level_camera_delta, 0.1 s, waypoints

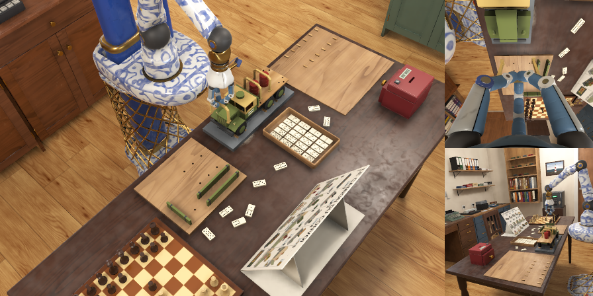R -82 1150 1051, -7 99 -9, 31 -6 -95, 4, tips 0 -10 145, 6 0 145, -12 7 147. Base. Camera 1398, -5 80 60, 100 6 0

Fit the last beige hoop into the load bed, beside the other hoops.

R580480600502499500496t500508496i486499492m516491491 B500500500
